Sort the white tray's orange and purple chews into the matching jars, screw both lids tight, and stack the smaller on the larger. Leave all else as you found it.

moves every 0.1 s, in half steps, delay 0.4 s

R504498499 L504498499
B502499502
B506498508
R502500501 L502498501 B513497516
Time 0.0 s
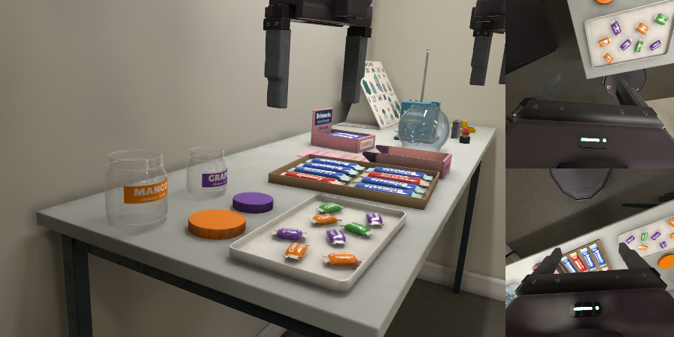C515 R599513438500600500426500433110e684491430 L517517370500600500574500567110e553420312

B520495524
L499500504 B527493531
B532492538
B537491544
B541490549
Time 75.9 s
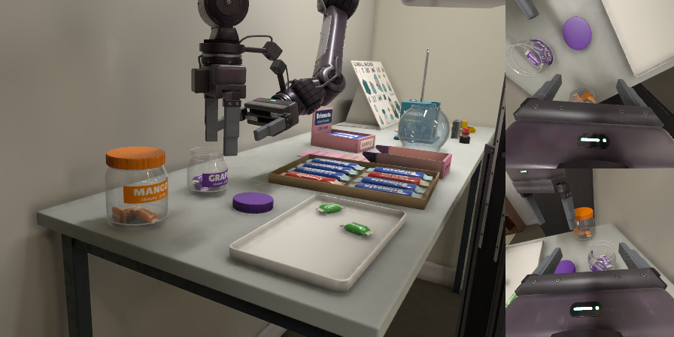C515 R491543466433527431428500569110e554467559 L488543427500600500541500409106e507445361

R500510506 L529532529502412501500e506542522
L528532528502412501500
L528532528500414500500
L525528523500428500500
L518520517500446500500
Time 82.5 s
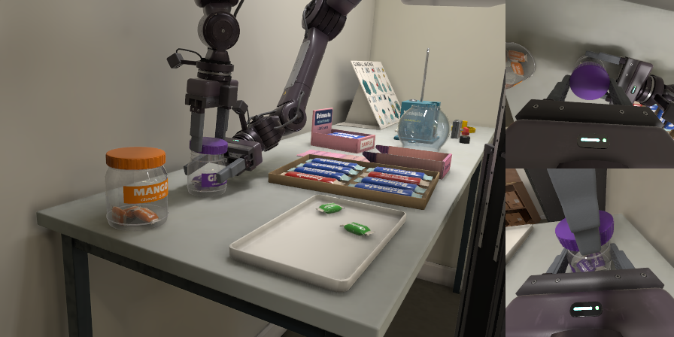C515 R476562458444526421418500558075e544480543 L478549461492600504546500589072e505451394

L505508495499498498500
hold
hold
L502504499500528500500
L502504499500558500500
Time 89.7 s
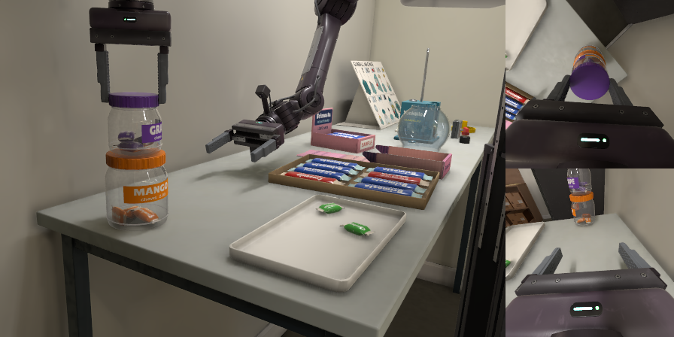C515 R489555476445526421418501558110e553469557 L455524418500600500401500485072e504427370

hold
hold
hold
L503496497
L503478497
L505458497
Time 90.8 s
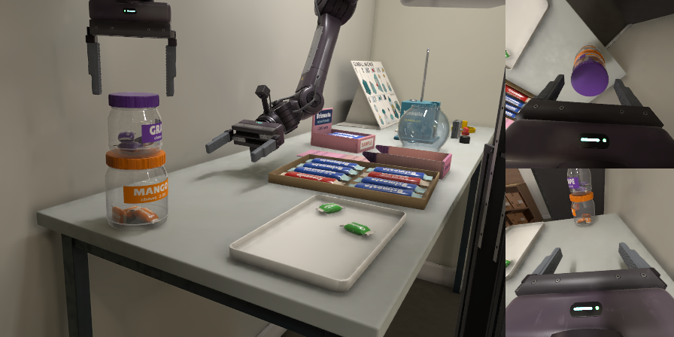C515 R489555476445526421418501557110e553469557 L455520418500600500401500485096e505425369

L579484476e527474455
L563488482e521476470
L545492487e514488481
L522496494
L507498498
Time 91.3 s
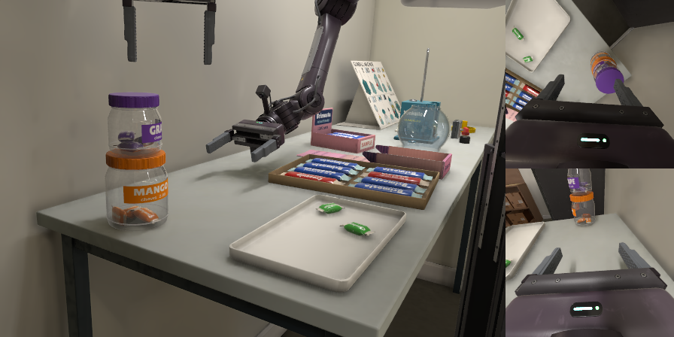C515 R489555476445526421418501557110e553470557 L472508414499600500401499485096e511415356

hold
hold
hold
hold
hold
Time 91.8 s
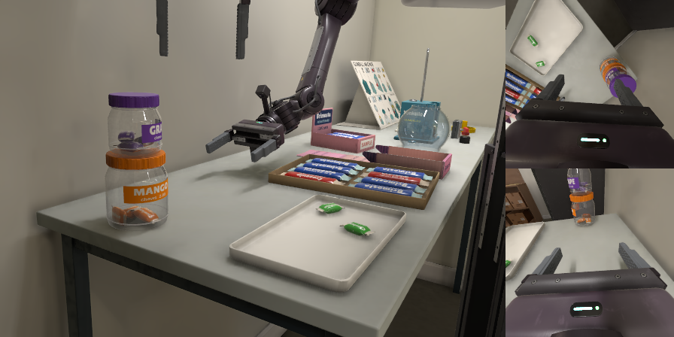C515 R489555476445526421418501558110e553470557 L481506411500600500401500485096e515411350

hold
hold
hold
hold
hold
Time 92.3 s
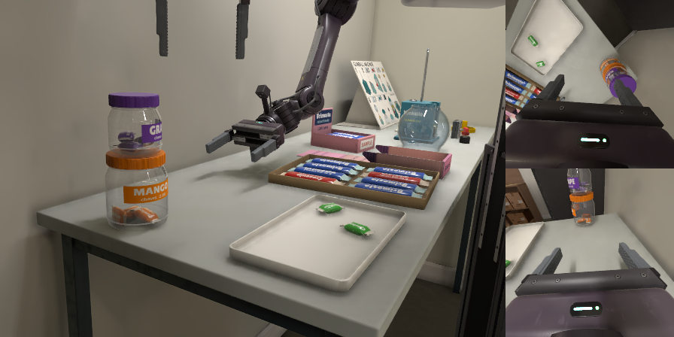C515 R489555476445526421418501557110e553469557 L481506411500600499401500485096e515411350

hold
hold
hold
hold
hold
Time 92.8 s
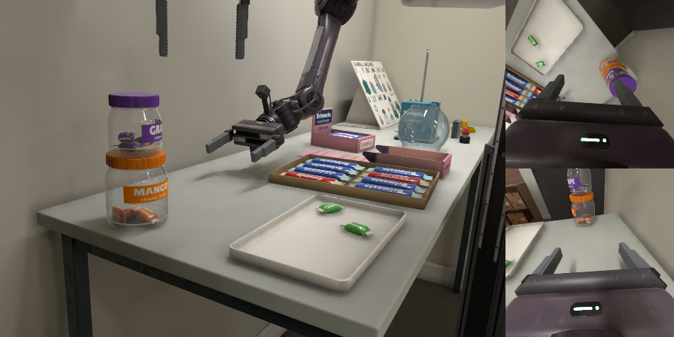C515 R489555476445526421418501558110e553469557 L481506411500600499401500485096e515411350

done
